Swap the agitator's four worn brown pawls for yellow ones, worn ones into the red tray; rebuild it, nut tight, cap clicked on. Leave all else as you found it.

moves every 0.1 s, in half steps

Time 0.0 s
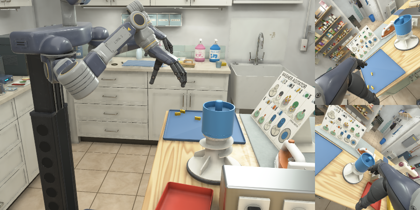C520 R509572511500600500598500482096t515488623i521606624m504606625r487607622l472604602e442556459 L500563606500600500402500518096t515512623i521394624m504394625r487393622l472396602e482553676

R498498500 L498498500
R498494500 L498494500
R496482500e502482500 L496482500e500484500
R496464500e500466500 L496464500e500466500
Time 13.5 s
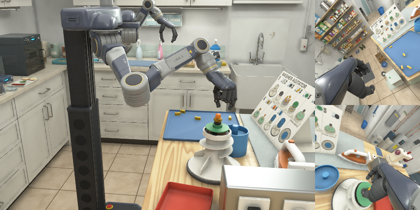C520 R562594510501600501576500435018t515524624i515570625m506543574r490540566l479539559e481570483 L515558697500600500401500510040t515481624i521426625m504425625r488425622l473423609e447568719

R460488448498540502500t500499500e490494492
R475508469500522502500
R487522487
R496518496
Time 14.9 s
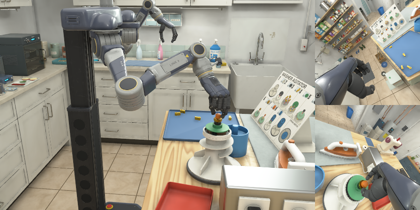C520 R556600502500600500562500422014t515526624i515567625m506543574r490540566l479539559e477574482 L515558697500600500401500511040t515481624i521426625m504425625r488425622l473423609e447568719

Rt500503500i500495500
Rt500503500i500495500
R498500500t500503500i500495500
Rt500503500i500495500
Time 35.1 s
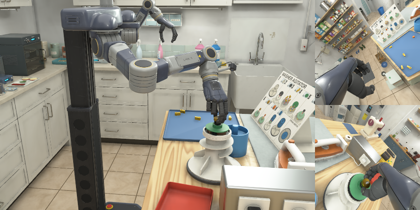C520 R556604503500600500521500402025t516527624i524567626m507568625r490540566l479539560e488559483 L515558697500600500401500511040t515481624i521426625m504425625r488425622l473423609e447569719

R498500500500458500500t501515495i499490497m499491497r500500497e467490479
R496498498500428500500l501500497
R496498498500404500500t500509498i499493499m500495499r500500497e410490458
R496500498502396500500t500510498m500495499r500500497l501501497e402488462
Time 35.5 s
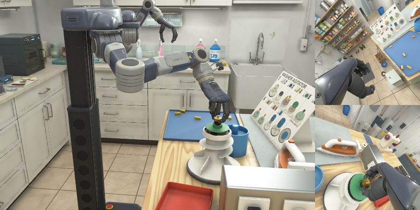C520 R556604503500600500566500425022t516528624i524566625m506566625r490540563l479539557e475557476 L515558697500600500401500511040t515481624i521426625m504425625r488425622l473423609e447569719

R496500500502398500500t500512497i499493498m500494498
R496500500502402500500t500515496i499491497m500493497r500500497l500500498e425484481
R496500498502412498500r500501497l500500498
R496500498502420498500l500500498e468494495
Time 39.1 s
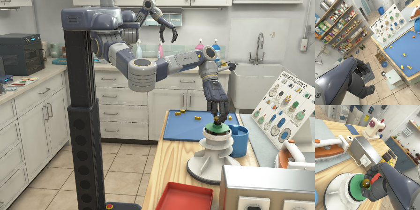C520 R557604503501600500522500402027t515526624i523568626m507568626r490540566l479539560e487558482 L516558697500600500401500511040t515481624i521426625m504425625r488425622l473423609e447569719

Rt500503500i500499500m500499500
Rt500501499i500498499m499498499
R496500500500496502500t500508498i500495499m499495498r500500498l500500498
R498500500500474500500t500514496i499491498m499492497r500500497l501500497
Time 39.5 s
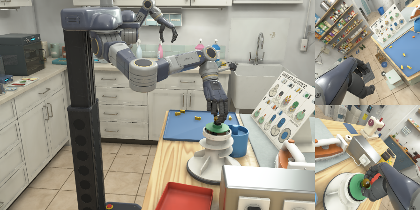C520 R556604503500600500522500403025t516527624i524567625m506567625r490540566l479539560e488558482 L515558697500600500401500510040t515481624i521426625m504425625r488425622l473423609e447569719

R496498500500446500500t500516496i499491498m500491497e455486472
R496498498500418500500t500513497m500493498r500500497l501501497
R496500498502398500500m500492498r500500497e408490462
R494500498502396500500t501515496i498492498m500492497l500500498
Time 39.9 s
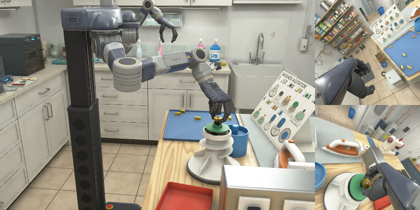C520 R556604503499600500572501431022t516528624i524565625m506566625r490540562l479540556e473556475 L515558697500600500401500511040t515481624i521426625m504425625r488425622l473423609e447569719

R496500498500402500500r500500497l500500498e417484475
R496500498500408498500i498491497l500500498e431478483
R496500498502416498500t500514496r500501497l500501498
R496500498502422500500
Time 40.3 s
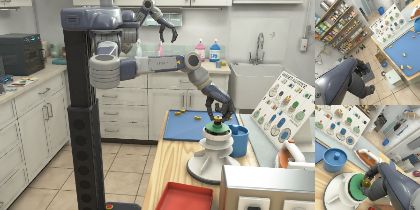C520 R556604503500600500600500493022t516529624i524566625m506566625r490540559l479540553e459553471 L515558697500600500401500510040t515481624i521426625m504425625r488425622l473423609e447568719

R498500498502422500500r500501498l500501498
R498500498502422500500
R498498498502422500500
R498498498500416500500t499515496r499501499l500501499
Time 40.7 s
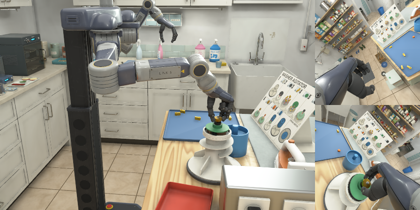C520 R556604502499600500587501550022t516529624i524565625m506566625r491541557l478541552e460558472 L515558697500600500401500511040t515481624i521426625m504425625r488425622l473423609e447569719

R498500498500408498500
R500500498502400500500
R500498498500392500500
R500498498500396500500t500508498i499495499m500496499e604474538
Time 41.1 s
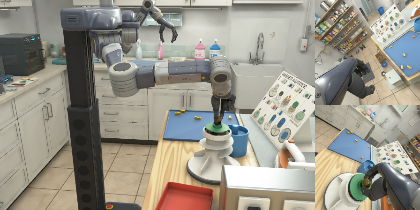C520 R556604502500600500529500596022t516528624i524565625m506566625r490542556l478542551e477560477 L515558697500600500401500511040t515481624i521426625m504425625r488425622l473423609e447568719

R500498500500414500500t500501500i500499500m500499500
R500498500500440500500t500499500i500501500m500501500
R498498500500472500500t499498500i500503500m500503500
R498498500498506500500t499497500i500504500m500504500
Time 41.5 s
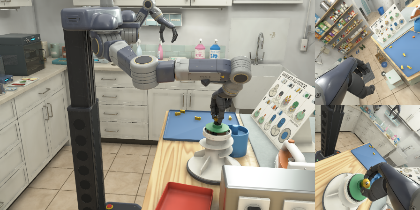C520 R557604502500600501484499599026t517526624i524567625m506567625r490542556l478542551e490556483 L515558697500600500401500511040t515481624i521426625m504425625r488425622l473423609e447569719

R496500498498540500500t499497500i500504500m500505500e465508479
R494500498498568500500t500497500m500503500
R494500498498594500500r500500502l500499501e408520462
R496500500500606500500t499498500i500501500r500500504l501498503
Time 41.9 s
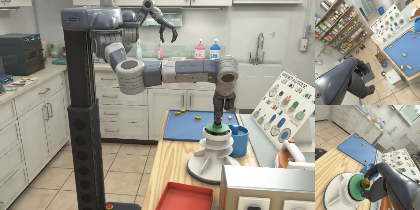C520 R556604502500600499531501595034t516523624i524571625m506572625r490542557l478542551e476559477 L515558697500600500401500511040t515481624i521426625m504425625r488425622l473423609e447569719

R496500500502606498500r500499503l501498506e409508474
R498498502500602498500i500501500r500499506l500500504
R498498502500592498500l500499503
R498498502500584498500r500499505l500500502
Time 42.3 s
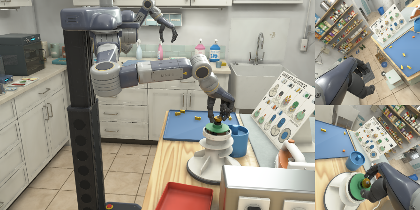C520 R556604502500600500588500547035t515522624i524572625m506572625r490541563l478540556e459559472 L515558697500600500401500510040t515481624i521426625m504425625r488425622l473423609e447568719

R498498502500580500500r500500502e484482495
R498498502500578500500r500500502l501500502
R498498500500578498500
R498500500500582500500
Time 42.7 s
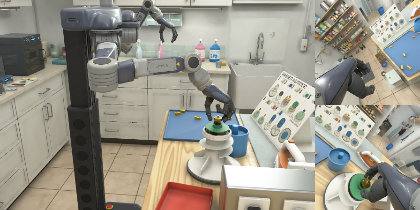C520 R556604503500600500599500489035t515522624i524572625m506572625r490540566l479539559e458555471 L515558697500600500401500511040t515481624i521426625m504425625r488425622l473423609e447568719

R500500500500592500500
R500498502500600500500l500500501e583500519
R500498500500606500500
R500498500498606500500t500505500i500495500m501495500e602506540
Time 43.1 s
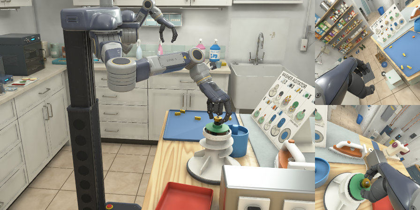C520 R556604503501600501566500425035t515522624i524572625m506572625r490540566l479539560e474556475 L515558697500600500401500510040t515481624i521426625m504425625r488425622l473423609e447569719

R498498502498590502500
R498500500498568502500t500505500i500495500m500495500
R496500500500536502500t500504500i500495500m500498500
Rt500501500i500499500e512494505
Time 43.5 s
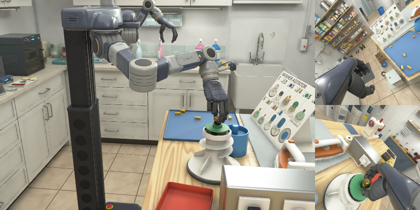C520 R557604503501600500521500402026t515527624i524567626m506568626r490540566l479539560e488558482 L516558697500600500401500511040t515481624i521426625m504425625r488425622l473423609e447569719

Rt500506498i499497499m500496498r500500499l500500499
Rt501511497i499494498m499493497r500500497l501500497
R496500500500492500500t501514496i499493498m499492497
R496500500500466500500t501514496i499492498m500492497r500500497
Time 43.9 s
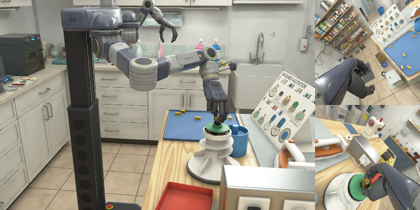C520 R557604503500600500524500403023t515528624i524566625m506567625r490540564l479539557e488557482 L515558697500600500401500510040t515481624i521426625m504425625r488425622l473423609e447569719

R496498498500436500500t501514496r500500497l501500498
R496500498500410500500l500500498e420488461
R496500498502398500500r500500497l500500498
R496500498502398500500t500514496r500500497l500500498e407490470
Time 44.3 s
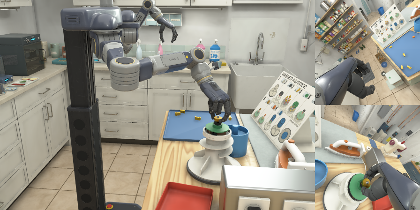C520 R556604503500600500576500435022t516529624i524566625m507567625r490540561l479540555e471556474 L515558697500600500401500510040t515481624i521426625m504425625r488425622l473423609e447569719

R496500500502404500500e419482477
R496500500500412500500r500501497l500501498e441482486
R498500500502418498500
R498500498502422498500
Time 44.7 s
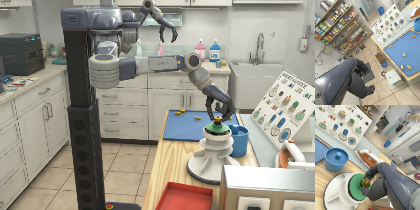C520 R556604503500600500600500498022t516529624i524566625m507567625r490541558l478540553e458553471 L515558697500600500401500511040t515481624i521426625m504425625r488425622l473423609e447569719

R498500498502422500500r500501499l500501498
R498500498500422500500
R498500498500420500500
R498498498500412500500r499501499
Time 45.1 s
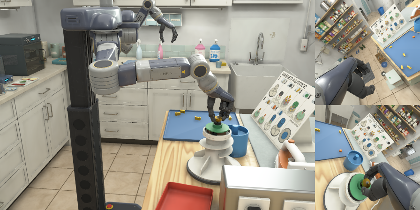C520 R556604502500600500584500554022t516529624i524566625m507567625r490542557l478541551e460558472 L515558697500600500401500511040t515481624i521426625m504425625r488425622l473423609e447569719

R498500500500404500500
R500500500500398500500
R500498500500392500500t500512497i499493498m499494498e603482534
R500498500500402498500t500506498i499497499m500497499
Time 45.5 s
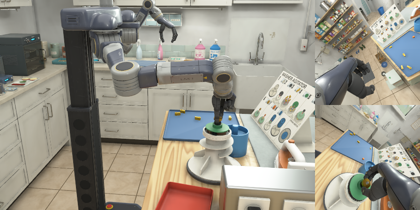C520 R556604502500600500523500597022t516529624i524566625m506566625r490542556l478541551e478559478 L515558696500600500401500511040t515481624i521426625m504425625r488425622l473423609e447568719

R500498500500420500500t500499500i500501500m500501500
R498498500498450500500t500498500i500502500m501502500
R498498500498480500500t499497500i500503500m500503500
R496500500498516500500t499497500i500504500m500504500e486496491
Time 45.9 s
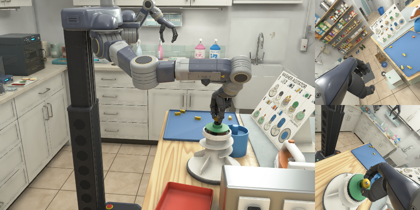C520 R557604502500600501483499599027t516526624i524568625m507568625r489542556l478541551e490556483 L515558697500600500401500511040t515481624i521426625m504425625r488425622l473423609e447569719

R496500498498548500500
R496500496498578500500
R496500498500600500500t500498500i500501500m500501500r500500503l500499503e402522462
R496498500500608498500i500501500r500499504
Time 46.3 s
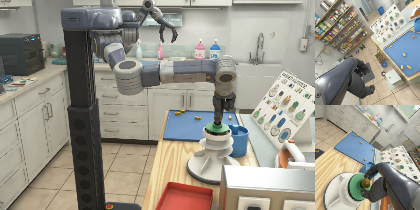C520 R556604502499600500537501593033t516523624i524571625m506571625r490542557l478541551e474559476 L515558697500600500401500510040t515481624i521426625m504425625r488425622l473423609e447569719

R496498502500606498500t499498500r501497504l501498506
R498498502500598498500m500501500r500499505l501499504e429492483
R498498502500588498500r500500504l501500502
R498498502500582498500r500500504l500500502
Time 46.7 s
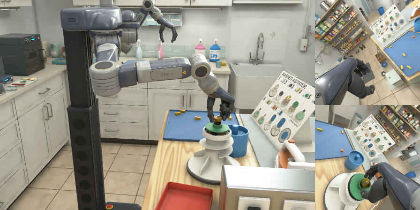C520 R556604502500600499590501543035t515522624i524572625m507572625r490541563l479540557e459558472 L515558697500600500401500510040t515481624i521426625m504425625r488425622l473423609e447568719

R498500502500580500500r500500502e490486496
R498500502500578500500r500500502l500499502
R498498502500578498500
R498498500500584498500r500500501l501500501e542494506
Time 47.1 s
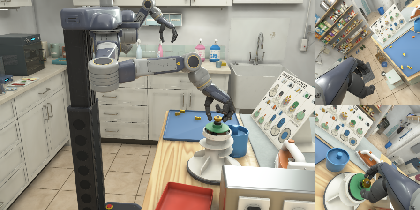C520 R556604503500600500599500485036t515521624i524572625m507572625r490541565l478539559e459555472 L515558697500600500401500511040t515481624i521426625m504425625r488425622l473423609e447568719

R500498500500592500500l501500501
R500498500500598500500e585498521
R500500500500606500500
R500500500500604500500t500504500i500495500m500496500e602506542
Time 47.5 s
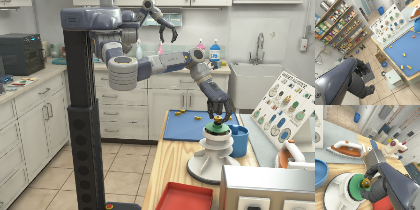C520 R556604503501600501563500422036t515521624i524572625m506572625r490540566l479539559e476556476 L515558697500600500401500511040t515481624i521426625m504425625r488425622l473423609e447569719

R498498502498588502500
R496498500498560502500i500495500m500496500
R496500500500528502500t500503500i500495500m500496500
Rt500503500m500501500
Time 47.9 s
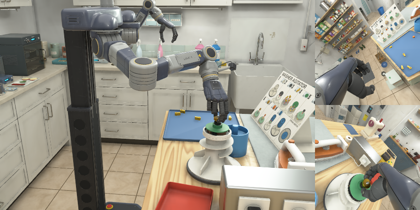C520 R557604503501600500522500402027t515525624i524567626m507569625r490540566l479539559e488557482 L516558697500600500401500511040t515481624i521426625m504425625r488425622l473423609e447569719

Ri499500500m500501500
Rt500499500i499498499m499500500
R496500500500488500500t500505499i499495499m500496499
R496500500500460500500t501511497i499491498m500493498r500500497l500500498
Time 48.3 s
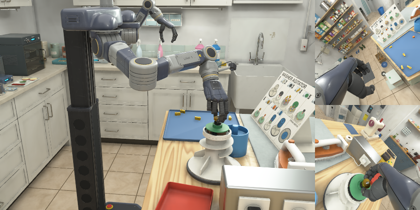C520 R557604503500600500525500403026t515527624i524566625m506568625r490540566l479539559e487557482 L515558697500600500401500510040t515481624i521426625m504425625r488425622l473423609e447569719

R496500498500430500500t501516495i499489497m500491497l501500497e441484466
R494500498502406500500t501515496r500500497
R494500498502396500500t501515496r500500497l501501497e400492462
R494500498500400500500r500500497
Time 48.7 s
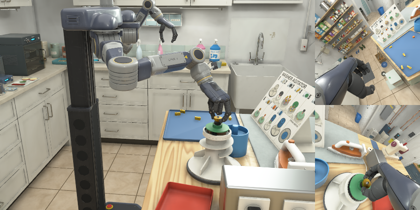C520 R556604503500600500579500438022t516528624i524565625m506567624r490540562l479539556e470555474 L515558697500600500401500511040t515481624i521426625m504425625r488425622l473423609e447569719

R496500498500406500500t500515496m500493498l500500498e427482481
R496500498502412500500r500500497l500500498
R496498498502418498500
R496500498502422498500
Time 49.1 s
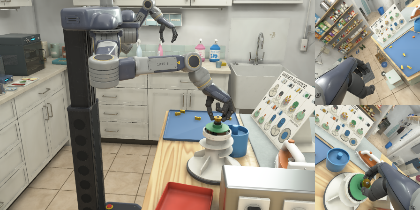C520 R556604503500600500600500501022t516528624i524565625m506567625r490540559l479540553e458553471 L515558697500600500401500510040t515481624i521426625m504425625r488425622l473423609e447569719

R498500498502422500500r500501498l500501498
R498498498500422500500
R498498498500420500500
R500500496502412500500r500501499l500501499
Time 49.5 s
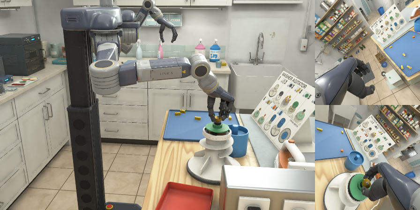C520 R556604502500600499582501557022t516528624i524565625m506567625r490541557l479541552e461558472 L515558697500600500401500511040t515481624i521426625m504425625r488425622l473423609e447569719

R500500498502404500500
R500498498500396500500
R500498498500392502500t500512497i498492498m500494498r499501499e606480536
R500498498502404502500t500504499i499497499m500498499r499500500
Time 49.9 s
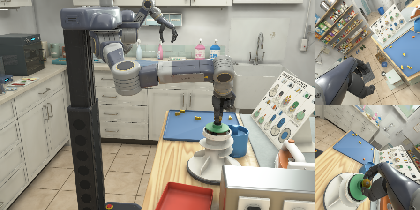C520 R556604502500600500519500598022t516528624i524565625m506567625r490542556l478541551e479558478 L515558697500600500401500511040t515481624i521426625m504425625r488425622l473423609e447569719

R500498500502426500500t500499500i500501500m500501500r500499500
R498498500500456500500t499498500i500502500m500502500e549482524
R498498500498488502500t499497500i500503500m500504500r501500500
R496498500498524502500t499496500i500504500m500505500
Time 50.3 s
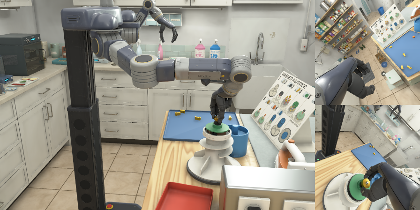C520 R557604502500600500484500599027t516526624i524568626m507569625r490541557l478541551e489555483 L515558697500600500401500511040t515481624i521426625m504425625r488425622l473423609e447569719

R496498500500554500500m500503500
R496500498500582500500i500503500r500499502l500499501e418520463
R496500498500602500500t499499500i500502500l500499504
R494500500500606500500t499499500r499499506l500499503e401514470
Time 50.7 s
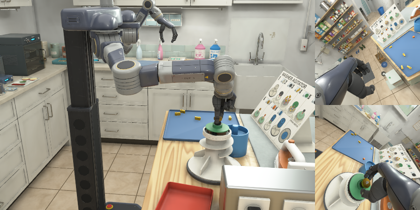C520 R556604502499600499541501591034t516522624i524572626m507572625r491541558l478540552e473559476 L515558697500600500401500511040t515481624i521426625m504425625r488425622l473423609e447569719

R496498502500604498500l501499505
R498498502500598498500l500500503e431486483
R498498502500588498500r500500502l500500503
R498500502500580498500r500500502l500500502
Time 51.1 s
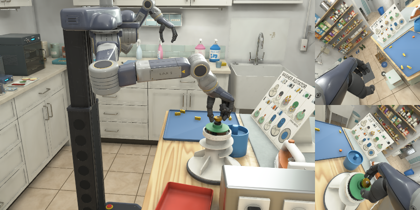C520 R556604502500600499592501540035t515522624i524572626m507572625r490540563l478540557e458557472 L515558697500600500401500510040t515481624i521426625m504425625r488425622l473423609e447569719

R498500502502578500500r500500502e492486496
R498498502502578500500r500500502
R498498502500580500500r500500502l500500501
R498498502498586500500
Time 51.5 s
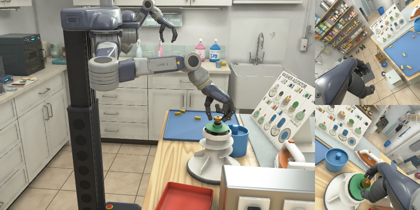C520 R556604503500600501598500482035t515522624i524572626m507572625r490540565l478540558e460554471 L515558697500600500401500511040t515481624i521426625m504425625r488425622l473423609e447568719

R500498500498592500500
R500500500500600500500e589500524
R500500500500608500500i499498500l501499501
R500498500498600500500t500504501i499494500m500496501
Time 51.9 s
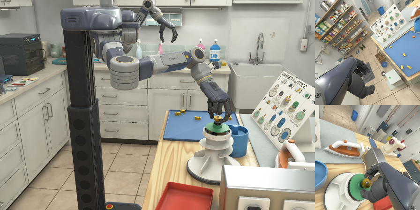C520 R556604503501600501560500420035t515522624i524572626m507572625r490540566l478539559e477555476 L515558697500600500401500511040t515481624i521426625m504425625r488425622l473423609e447568719

R498500500498582502500e580508541
R496500500500554502500t500504500i500494500m500495500
R496498500500524502500t500506500m500495500
Rt500505499i500497499m500497499r500500499l500500499
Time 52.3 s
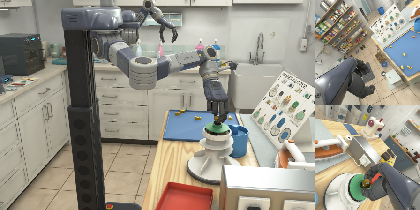C520 R557604503501600500521500402026t515526625i524566626m507568626r490540566l479539560e488557482 L516558697500600500401500511040t515481624i521426625m504425625r488425622l473423609e447569719

Rt500510497i499495498m500495498r500500497l500500498
Rt501516495i499492497m499492496l501500497
R496500500500482500500r500500497
R496498500500454500500t501516496i499490498m499491497r500500497l501501497
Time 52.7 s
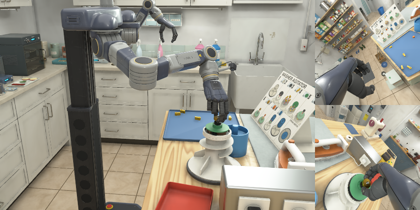C520 R557604503500600500526500404022t516529624i524566625m506567625r490540563l479539557e487557481 L515558697500600500401500511040t515481624i521426625m504425625r488425622l473423609e447569719

R496498498500426500500r500500497e436484465
R494498498500402500500r500500497l500500498
R494500498502396500500t500516495r500500497l500500498e398494462
R496500498502400500500e411490474
